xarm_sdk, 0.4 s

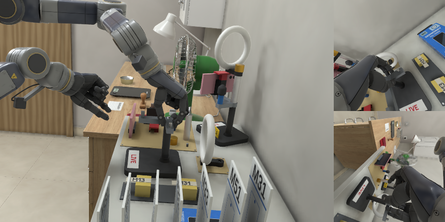R 449 61 149, 74 19 -64, -25 97 0, 22, tips 15 21 125, 16 73 126, 6 43 74, -10 40 66, -21 39 59. L 620 79 143, 0 0 -100, -97 -26 0, 12, tips 16 -33 124, 24 -60 125, 7 -61 125, -10 -43 56, -22 -42 51. Camera 734 -658 453, -15 92 -35, 98 20 9
right.set_servo_cartesian([449.4, 61.1, 148.7, -179.8, 49.9, -165.1])
right.set_gripper_position(198)
right.move_thumb(15.2, 20.6, 124.8)
right.move_index(15.6, 72.7, 125.7)
right.move_middle(6.2, 43.4, 74.5)
right.move_ring(-9.9, 40.3, 66.2)
right.move_little(-21.4, 38.8, 59.2)
left.set_servo_cartesian([619.8, 78.9, 142.5, -179.8, 0.1, -74.9])
left.set_gripper_position(109)
left.move_thumb(15.9, -33.1, 124.3)
left.move_index(24.5, -60.2, 125.3)
left.move_middle(6.7, -60.6, 125.0)
left.move_ring(-10.0, -43.1, 56.0)
left.move_little(-22.0, -41.9, 50.8)

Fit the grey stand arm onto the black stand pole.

right.set_servo_cartesian([449.2, 61.1, 148.8, -179.8, 49.9, -165.1])
right.set_gripper_position(200)
right.move_thumb(15.3, 20.4, 124.8)
right.move_index(15.5, 72.9, 125.7)
right.move_middle(6.1, 43.4, 74.6)
right.move_ring(-10.7, 40.4, 65.9)
right.move_little(-21.1, 38.8, 59.2)
left.set_servo_cartesian([619.6, 79.3, 136.7, -179.8, 0.0, -74.9])
left.set_gripper_position(4)
left.move_thumb(19.8, -58.4, 114.1)
left.move_index(21.3, -46.1, 119.6)
left.move_middle(5.7, -49.5, 119.4)
left.move_ring(-10.1, -43.3, 55.9)
left.move_little(-21.3, -41.1, 51.4)
